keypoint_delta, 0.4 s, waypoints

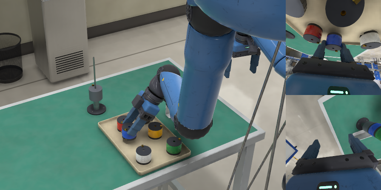R 349 864 1441, 0 100 0, -95 0 -32, 94. L -36 985 1270, -56 81 -17, 28 0 -96, 48. Base. Camera 1045, 0 56 83, 100 -1 0

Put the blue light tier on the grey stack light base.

R500500499500499501500499501 L467393511467499574527499558 B500500500
